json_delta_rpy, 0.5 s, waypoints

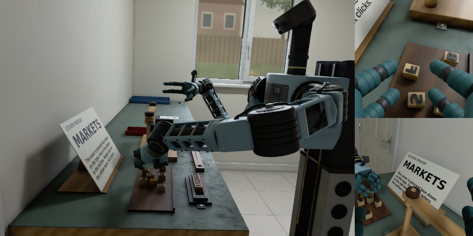R 453 -280 283, 67 74 -7, 74 -65 19, 112, tips 19 -66 131, 19 66 131, -19 66 131, -19 -66 131. L 547 50 71, 20 -76 -61, -97 -26 0, 33, tips 19 24 131, 19 -25 131, -19 -24 131, -19 25 131. Base. Camera 496 932 403, -4 -98 -19, -100 3 5

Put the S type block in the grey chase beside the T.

{"right": {"position": {"x": 0.1, "y": 0.0, "z": 0.0}, "rotation": {"roll": 0.0, "pitch": -0.1, "yaw": 0.0}}, "left": {"position": {"x": -1.1, "y": -1.9, "z": -24.7}, "rotation": {"roll": 0.0, "pitch": 0.1, "yaw": -1.0}, "index": {"index_x": 0.0, "index_y": -0.1, "index_z": -0.6}, "middle": {"middle_x": 0.0, "middle_y": -0.3, "middle_z": 0.1}, "ring": {"ring_x": 0.0, "ring_y": 0.0, "ring_z": -0.4}}, "base": {"forward": -0.1, "left": -0.1, "turn_left": 0.0}}
